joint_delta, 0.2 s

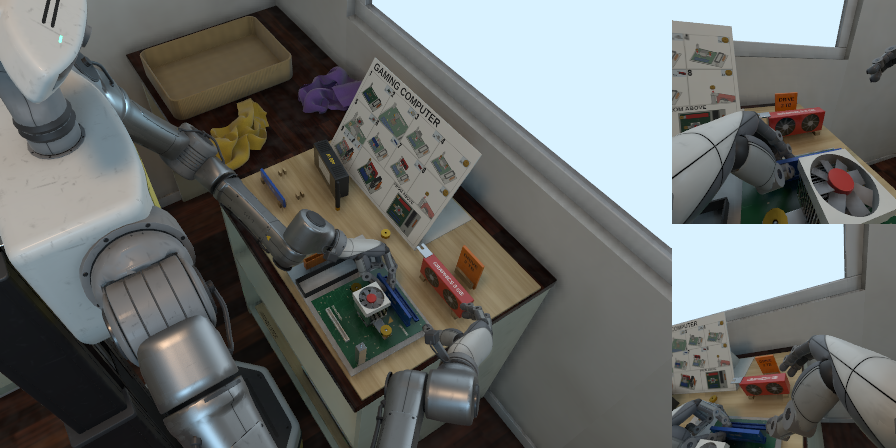R joints 0 66 -34 116 38 -15 79, 529 -305 185, 13 75 -64, 99 -17 0, 69, tips 12 8 134, 26 94 136, 7 94 135, -11 43 71. L joints 28 20 -77 89 -20 -41 116, 523 -120 58, 7 -61 -79, -99 2 -10, 0, tips 17 -43 133, 27 -60 136, 8 -59 135, -11 -47 60. Torso joints 887. Base. Camera 81 -602 1133, 33 51 -79, 84 -53 0

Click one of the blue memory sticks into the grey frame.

R499500502502499498501500t500500500i499501500m500501500r500500500 L491502508497493519507500t507456472i493525487m497523485r500501500 B500500500
